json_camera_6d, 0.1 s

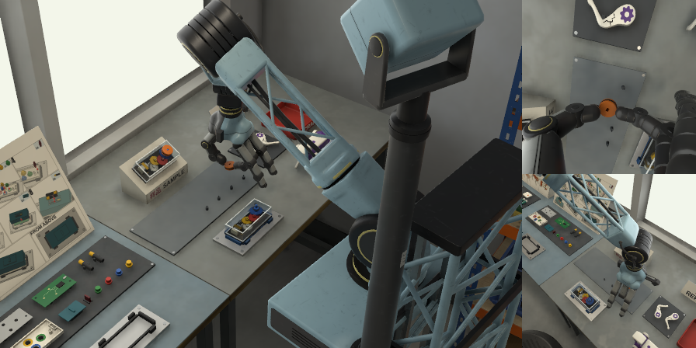R -83 -24 2215, -3 77 64, 89 31 -33, 22, tips 0 -26 158, 30 112 167, 0 20 160, -30 112 167. Camera 2237, 1 -78 -63
{"arm": {"position": [-0.083, -0.024, 2.215], "rotation": [0.451, -0.558, 0.697, 0.892, 0.305, -0.332], "gripper": 0.022, "thumb": [0.000, -0.026, 0.158], "index": [0.030, 0.112, 0.167], "middle": [0.000, 0.020, 0.160], "ring": [-0.030, 0.112, 0.167]}}

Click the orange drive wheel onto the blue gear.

{"arm": {"position": [-0.065, -0.009, 2.171], "rotation": [0.558, -0.510, 0.655, 0.830, 0.372, -0.417], "gripper": 0.007, "thumb": [0.000, -0.020, 0.156], "index": [0.030, 0.107, 0.170], "middle": [0.000, 0.012, 0.156], "ring": [-0.030, 0.106, 0.170]}}
